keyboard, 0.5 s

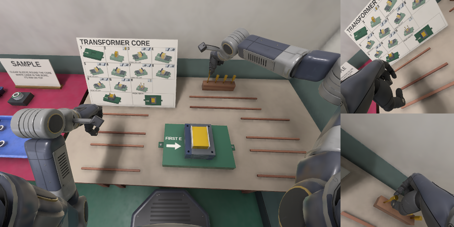R 203 467 584, -2 100 0, 4 0 100, 2, tips 15 34 124, 16 58 126, 7 45 63, -10 42 56, -22 41 51. L -270 477 276, -1 100 0, 0 0 -100, 16, tips 17 -25 106, 17 -69 107, 6 -43 74, -10 -40 66, -21 -39 60. Base. Head 0 55. Camera 590, 0 82 57, 100 0 0

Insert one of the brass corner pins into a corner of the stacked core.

R> r15 x2 ring 0 2 -1
